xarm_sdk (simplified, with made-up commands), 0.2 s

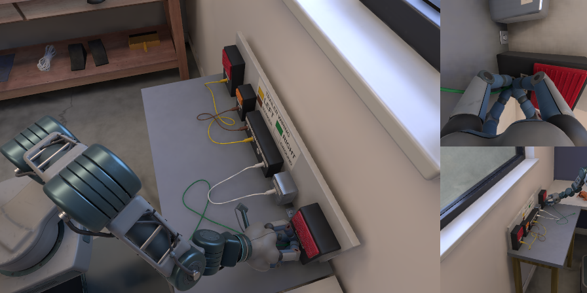R 644 -254 858, 83 -18 -52, 21 -77 60, 6, tips 0 -17 156, 10 0 153, 0 7 152, -17 0 156. Base. Camera 410 -312 1556, 23 49 -84, 91 -41 0
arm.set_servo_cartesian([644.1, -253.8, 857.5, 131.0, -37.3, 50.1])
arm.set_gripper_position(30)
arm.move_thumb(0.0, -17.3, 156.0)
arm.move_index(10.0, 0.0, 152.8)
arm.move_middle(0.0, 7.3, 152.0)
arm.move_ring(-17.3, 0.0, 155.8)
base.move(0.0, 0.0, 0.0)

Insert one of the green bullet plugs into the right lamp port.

arm.set_servo_cartesian([645.9, -254.8, 857.5, 130.6, -37.4, 50.3])
arm.set_gripper_position(0)
arm.move_thumb(0.0, 2.5, 144.5)
arm.move_index(-11.7, 0.0, 137.6)
arm.move_middle(0.0, -12.9, 137.1)
arm.move_ring(13.3, 0.0, 135.1)
base.move(0.2, 0.0, 0.0)
